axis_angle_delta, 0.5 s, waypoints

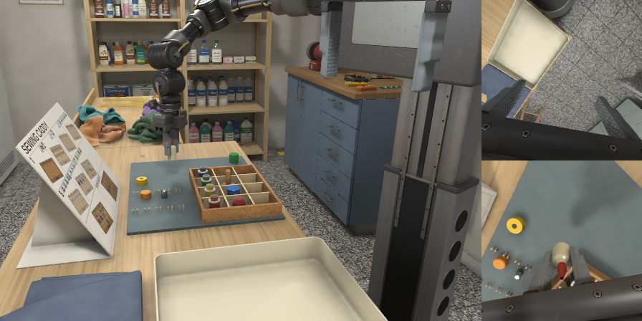R 367 -575 103, 1 -1 -100, -91 -41 0, 26. L 538 245 446, 0 0 -100, 0 100 0, 110. Base. Camera 928 524 505, -57 -75 -34, -80 60 1

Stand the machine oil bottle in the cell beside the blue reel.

right position: -10.7 11.2 -0.7; rotation: 0.80 0.59 -0.06 0.5; gripper: 0.0
left position: 0.0 0.0 0.0; rotation: -0.14 -0.97 -0.20 0.1
base: 0.0 0.0 0.0
